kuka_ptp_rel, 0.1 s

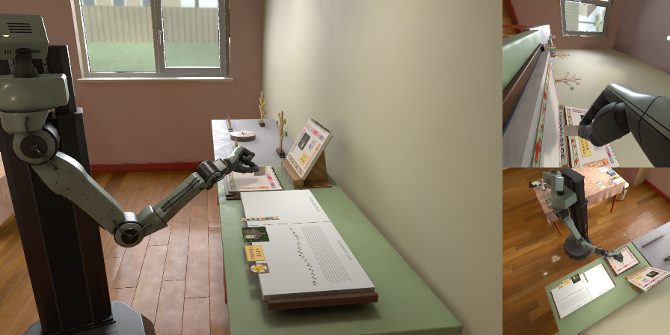R joints -90 28 98 41 -45 -77, -31 754 45, 0 90 -43, -79 27 55, 0, tips 19 46 149, 23 61 150, 8 54 76, -14 52 67. Torso joints 371. Base. Camera 1277 164 559, -86 38 -34, 40 92 1

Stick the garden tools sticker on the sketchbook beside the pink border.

PTP_REL {A1 0.03, A2 -0.11, A3 -0.22, A4 0.24, A5 0.22, A6 -0.32}
